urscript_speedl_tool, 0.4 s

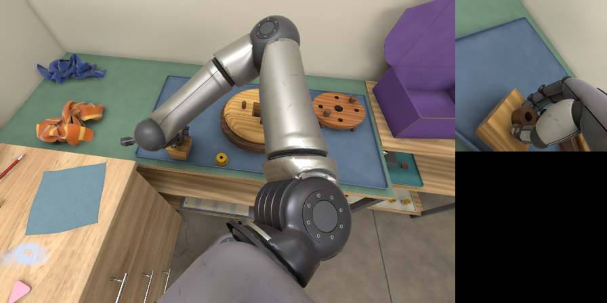R -157 533 337, 0 100 0, 17 0 98, 23, tips 13 21 104, 18 56 105, 3 56 105, -10 51 102. Base. Head -45 61. Camera 607, 0 87 49, 100 0 0

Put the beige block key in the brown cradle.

speedl(in_tool([0.000, 0.002, -0.028, 0.00, 0.00, 0.00]), a=5)
rq_move(236)
set_thumb([0.000, 0.012, -0.002])
set_index([0.000, -0.005, -0.002])
set_middle([-0.001, -0.007, -0.003])
set_ring([0.000, 0.000, 0.000])
set_base([0.000, 0.000, 0.000])
set_head([0.00, 0.00])
